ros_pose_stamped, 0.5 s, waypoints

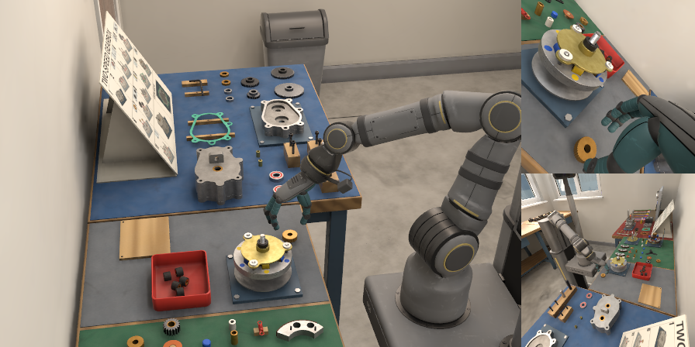R 323 -170 49, 0 0 -100, 100 1 0, 45, tips 12 10 104, 20 68 105, 6 68 105. Base. Camera 547 993 979, -12 -82 -56, -99 15 -1
pose: {position: {x: 0.3230, y: -0.1705, z: 0.0485}, orientation: {x: -0.705, y: -0.709, z: -0.001, w: 0.000}}
gripper: {position: 0.0454}
thumb: {thumb_x: 0.0121, thumb_y: 0.0104, thumb_z: 0.1043}
index: {index_x: 0.0200, index_y: 0.0683, index_z: 0.1053}
middle: {middle_x: 0.0059, middle_y: 0.0684, middle_z: 0.1047}
base: {forward: 0.0000, left: 0.0000, turn_left: 0.000}

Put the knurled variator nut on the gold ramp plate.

pose: {position: {x: 0.3207, y: -0.1705, z: 0.0182}, orientation: {x: -0.705, y: -0.709, z: -0.001, w: 0.001}}
gripper: {position: 0.0381}
thumb: {thumb_x: 0.0134, thumb_y: 0.0171, thumb_z: 0.1038}
index: {index_x: 0.0200, index_y: 0.0658, index_z: 0.1053}
middle: {middle_x: 0.0053, middle_y: 0.0657, middle_z: 0.1047}
base: {forward: -0.0001, left: 0.0001, turn_left: 0.000}
